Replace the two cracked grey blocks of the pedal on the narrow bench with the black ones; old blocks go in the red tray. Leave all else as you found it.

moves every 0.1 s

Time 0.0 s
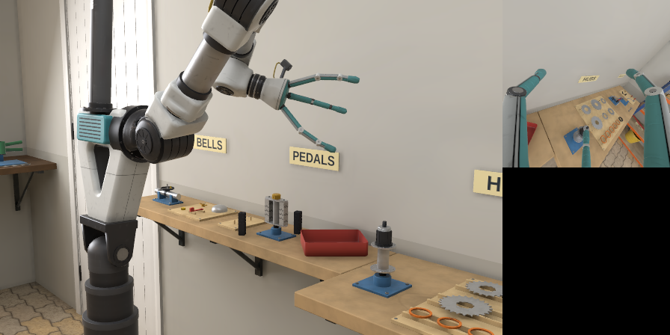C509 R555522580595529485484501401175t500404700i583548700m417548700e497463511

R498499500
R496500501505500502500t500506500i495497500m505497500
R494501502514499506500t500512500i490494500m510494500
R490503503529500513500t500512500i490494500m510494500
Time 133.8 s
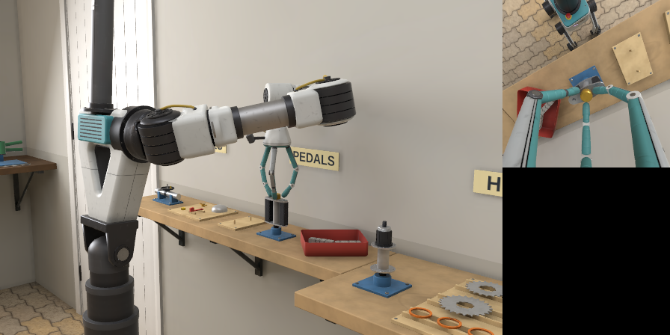C509 R518586650500600500525500597031t500478699i519511699m481511699e544514565

Rt500501500i498499500m501499500
Rt500503500i496498500m503498500
Rt500503501
Rt500503501m503498501
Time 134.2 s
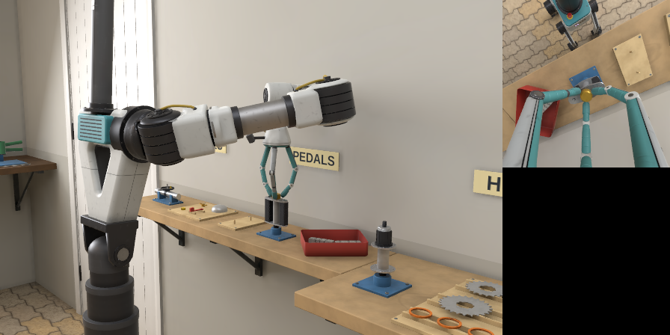C509 R518586650500600500524500597025t500481700i516509699m484509699e544514565

Rt500501500m501500500
Rt500505498i492495498m507496498
Rt500510496i486491495m514492495
Rt500512495i482490493m517490493
Rm517491493
Rt500511496i483489493m517491493
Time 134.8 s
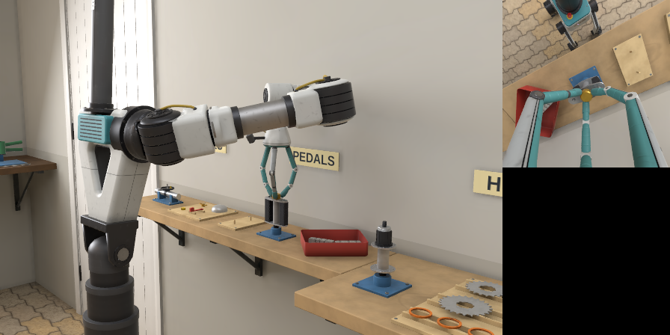C509 R518586650500600500525500597021t500483698i514509699m485508699e544514565

Ri483489493m518491493
Rt500512497i482489493
Rt500512496i481489492
Rm518490492
hold
R498499500500511500500t500521492i470482486m529484486
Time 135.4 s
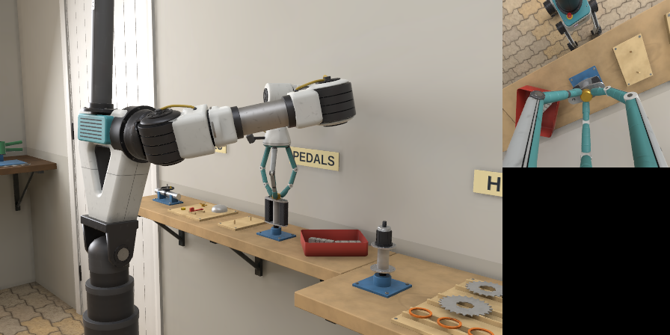C509 R518586650500600500525500597020t500483698i514508699m486508698e544514565

R498499500500532500500t500530487i460476477m539479478
R498499500500552500500t500531487i459476477m540478478e499494497
R498498500500565500500
R498498500500569500500t500531487i455478475m539474477
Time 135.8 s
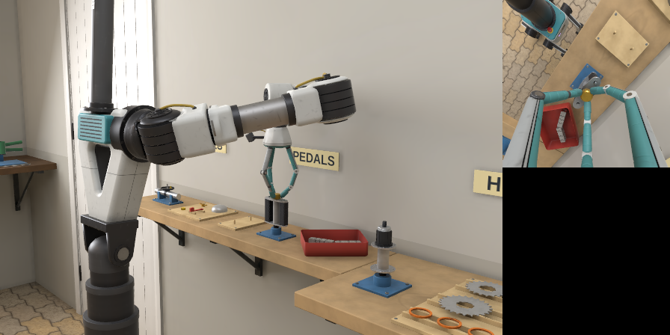C509 R518586650500600500572500570019t500485697i516506699m488510698e544512565

R498498501500570500500m538473477
R498498501500571500500t500530487i455479475m537473478e498493499
R498498501500571500500i455480475
R498498500500571500500
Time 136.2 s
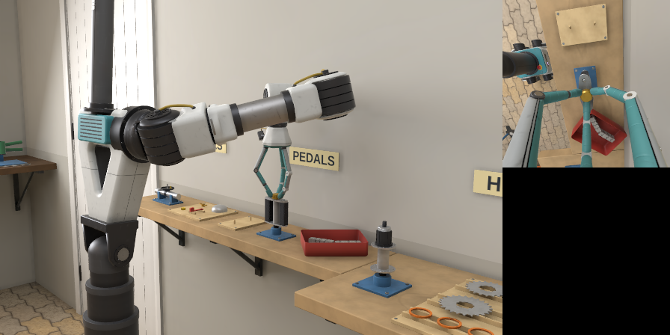C509 R518586650500600500600500499018t500485697i514507698m487508698e543510565

R499498500500571500500t500531487i455479475m539474477
R499498500500571500500e498493498
R499498500499571500500
R499498500499571500500
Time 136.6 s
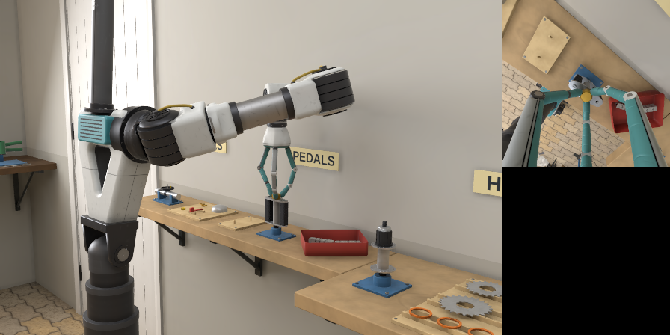C509 R518586650500600500570500428018t500484697i514507698m487508698e543508565

R499498500500571500500e497491500
R499498500500571499500
R498498500500570499500
R498498500500570500500e497490498
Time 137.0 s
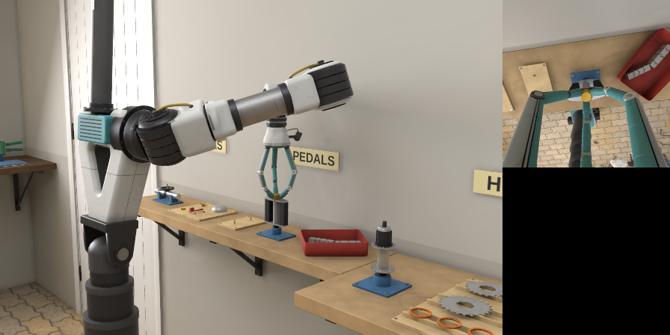C509 R518586650500600500508500400018t500485697i514508698m487508698e542504565

R499498500500571500500
R499498500500571500500
R498498500500571500500
R498498500500567500500e497491498
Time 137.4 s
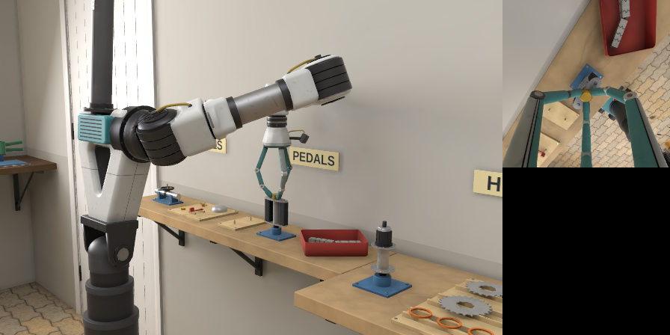C509 R518586650500600500428500431018t500485697i514508698m487508698e541501565

R498498499500560500500
R498498500500553500500
R498498500500549500500
R499498499500540500500t500530487i454480474m538473477
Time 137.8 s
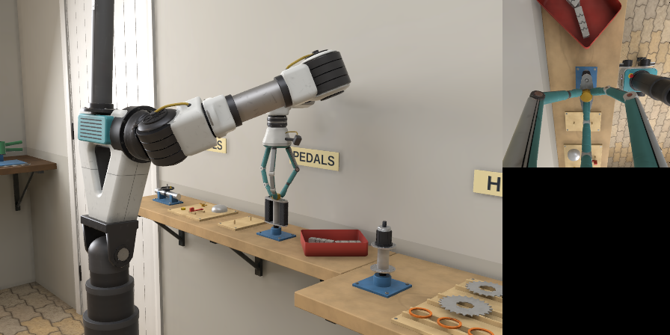C509 R518586650500600500401500484018t500485697i514507698m487508698e540498565

R498498500500525500500
hold
R498498500t500531487i454478474m540473476
R498498500500501499500
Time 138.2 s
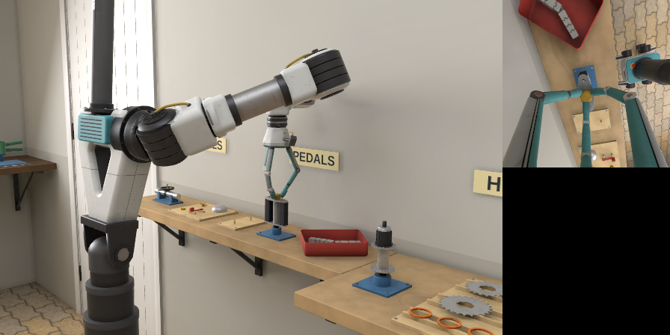C509 R518586650499600500400499499018t500484697i514508698m487508698e539498565

Ri453478473m541473475
hold
hold
Ri454479473m540473476
hold
hold
R498497500
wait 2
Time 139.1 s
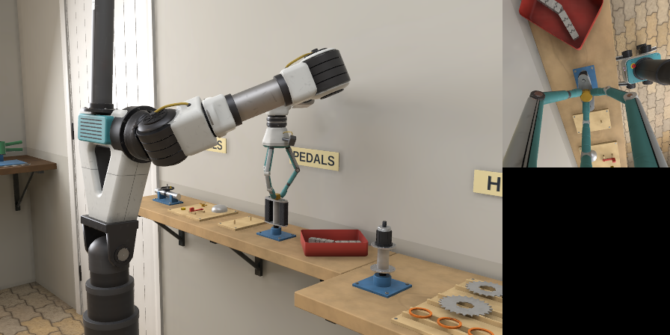C509 R518586650500600500400500499018t500484697i513508698m486508698e539498565

R498497500500515500500e499496497
R498497500500527500500
R498497500500527500500
R498497500500517500500
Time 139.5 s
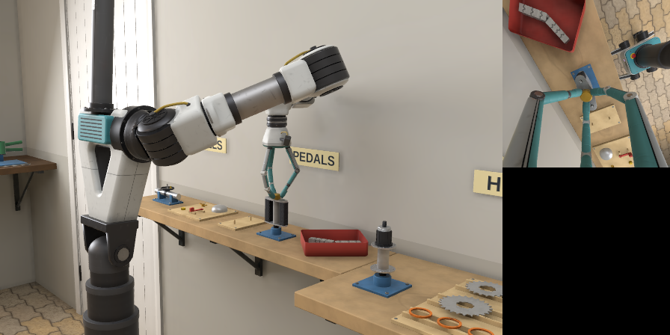C509 R518586650500600500402500522018t500484697i514507698m487508698e539496565

hold
hold
hold
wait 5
R498497499500515500500i453480472m540472475
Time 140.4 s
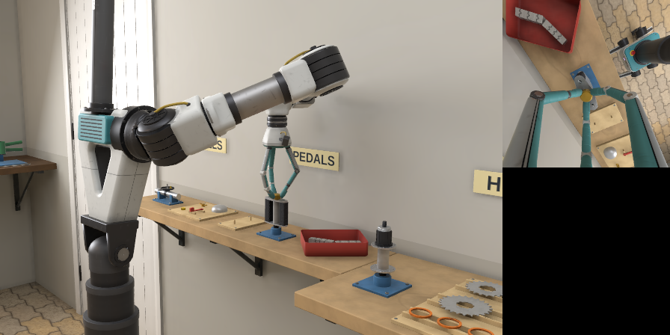C509 R518586650500600500403500525018t500484697i514507698m487508698e539496565

R498497499500527500500
R498497500500527500500
hold
hold
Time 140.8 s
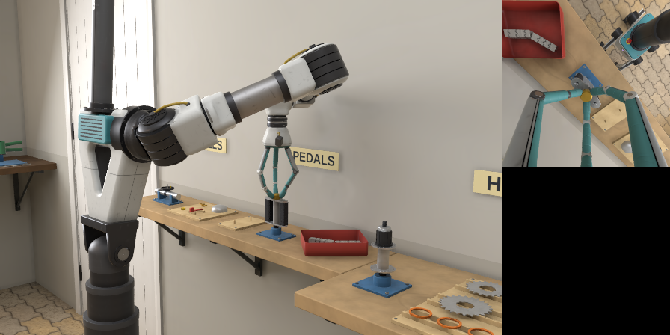C509 R518586650499600500412500548018t500484697i514507698m487509698e538495565

Ri451481472m539470475
hold
R498496499500501499500
hold
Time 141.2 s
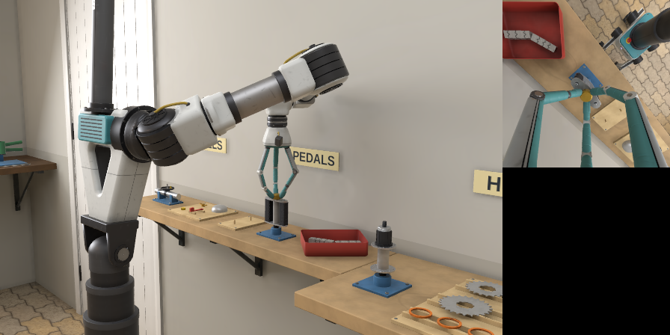C509 R518586650500600500413500549018t500484697i514507698m487509698e538495565

hold
R498497500500501500500
Rt500516495i473490489m521483490
Rt500501500i500500501m500500501
Rt500499500i501501500m499500500
Rt500499499m499500499
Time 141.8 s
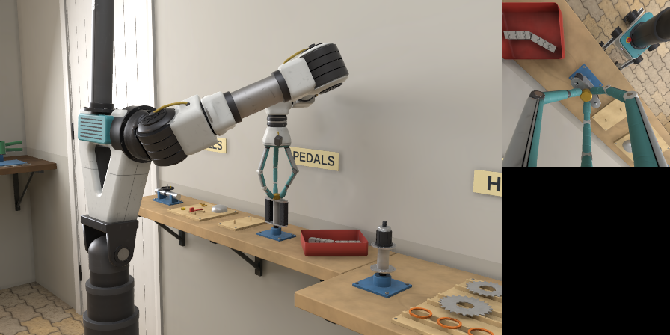C509 R518586650500600500413500549023t500482698i516507699m485510699e538495565

Rt500499499i500501499m499500499
Rt500498500i501501500m498501500
Rt500498500i502501500m498501500
hold
R498494500t500499500i503502500m497501500e499497497
R498485500t500498502i503503501m497501501e497493496
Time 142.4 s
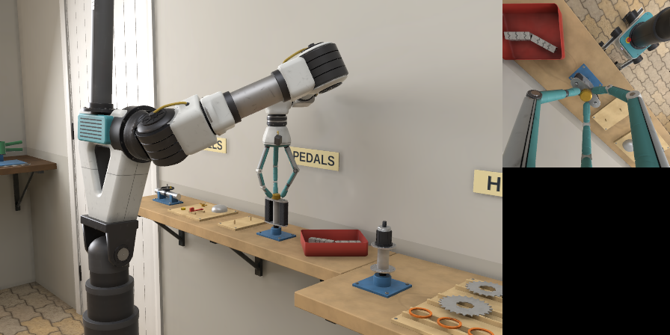C509 R518585650500600500413500550030t500479698i519510699m482511698e538494565

R496475498501496496500t500492502i507505501m493503501
R493467496501491491500t500487502i511507501m489506501
R487462492501483482500t500488500i510506500m489506500
R481459489501474473500i506504500
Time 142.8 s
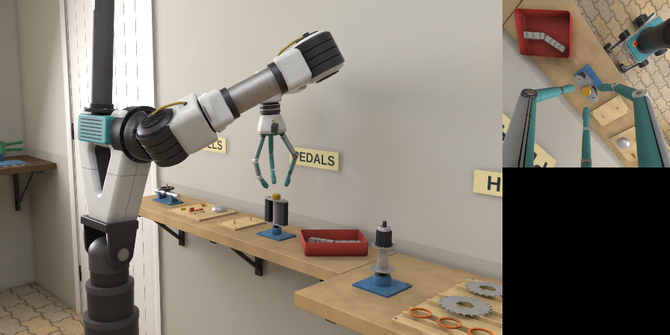C509 R517577649508600501410506543054t500466700i529516700m471517700e535488564

R477458487499467466500
R475458485496464461500t500499500
R476459485492465460500e457447514
R477463486490469461500e454449518
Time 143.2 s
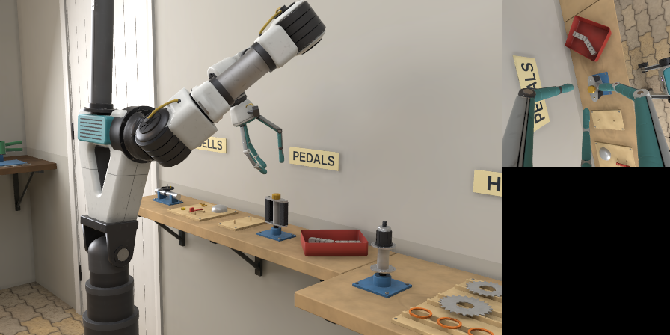C509 R512561644549587510413549502060t500464699i531518700m468518699e524472566

R481469488489475467500e457458518
R486477491491483475500e467470514
R492485494494490484500e480483509
R496492497497495492500e491492504
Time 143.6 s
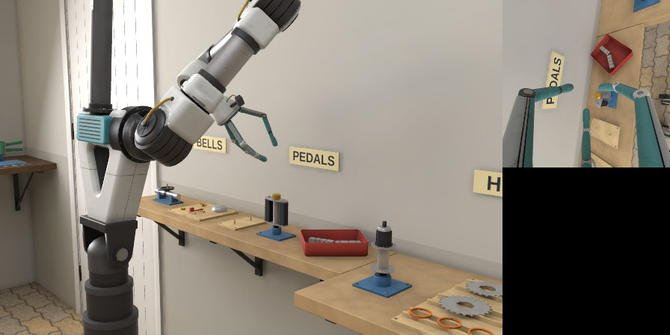C509 R509553642568571515431570481060t500464699i531518700m468518699e512461571

R498496498498498497500
hold
hold
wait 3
R498500500
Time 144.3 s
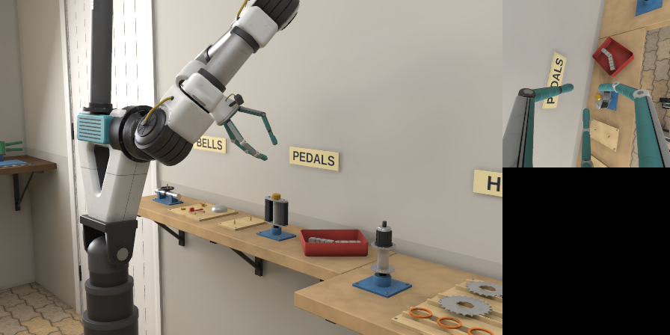C509 R510553641569571515432571480060t500464699i531518700m468518699e511460572

R498501501
hold
hold
hold
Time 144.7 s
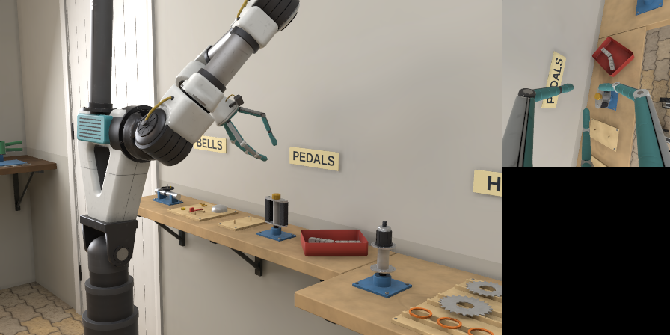C509 R510553642569571515432571480060t500464699i531518700m468518699e511460572

hold
hold
hold
hold
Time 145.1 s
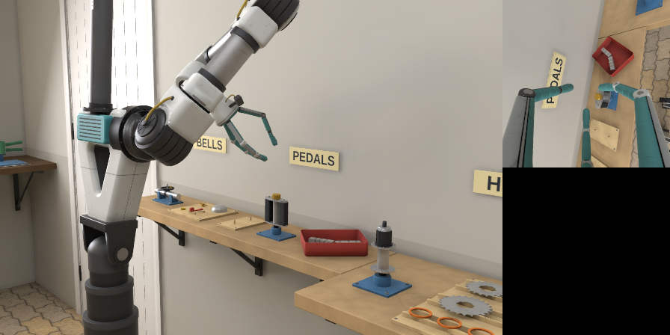C509 R509553642569571515432571480060t500464699i531518700m468518699e511460572

hold
hold
hold
hold
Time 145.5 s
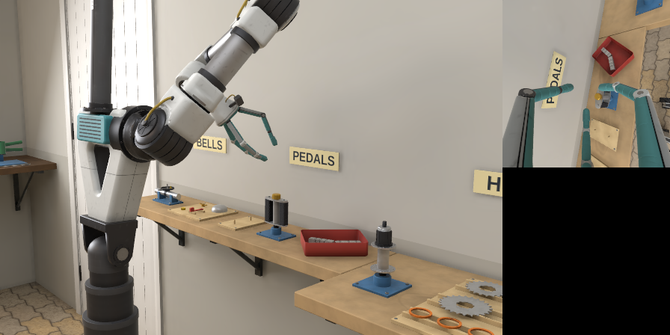C509 R509553642569571515432571480060t500464699i531518700m468518699e511460572

done
